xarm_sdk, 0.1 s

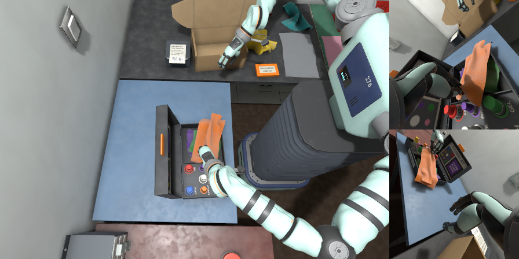R 443 -214 161, 8 5 -100, 82 57 9, 29, tips 13 19 104, 18 60 105, 3 60 105. L 549 168 108, 8 -15 -99, -45 88 -17, 0, tips 11 -31 104, 18 -40 105, 4 -33 103. Base. Camera 601 379 870, -2 -39 -92, -100 1 2
right.set_servo_cartesian([443.4, -214.1, 160.9, 174.9, 0.2, 124.7])
right.set_gripper_position(304)
right.move_thumb(12.9, 18.6, 104.0)
right.move_index(18.0, 59.8, 105.0)
right.move_middle(3.5, 60.1, 105.0)
left.set_servo_cartesian([548.9, 167.8, 107.6, -170.3, 0.1, -153.0])
left.set_gripper_position(0)
left.move_thumb(11.3, -30.9, 104.5)
left.move_index(18.0, -40.2, 104.9)
left.move_middle(4.0, -33.4, 102.7)
base.move(0.0, 0.0, 0.0)

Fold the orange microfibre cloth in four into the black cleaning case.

right.set_servo_cartesian([443.4, -214.3, 160.8, 174.9, 0.2, 124.7])
right.set_gripper_position(303)
right.move_thumb(12.4, 17.8, 104.2)
right.move_middle(3.8, 60.6, 104.7)
left.set_servo_cartesian([549.1, 164.2, 111.5, -170.3, 0.1, -153.0])
left.set_gripper_position(4)
left.move_thumb(15.3, -55.6, 93.2)
left.move_index(15.5, -24.3, 96.8)
left.move_middle(4.2, -30.0, 101.1)
base.move(-0.1, 0.0, 0.0)
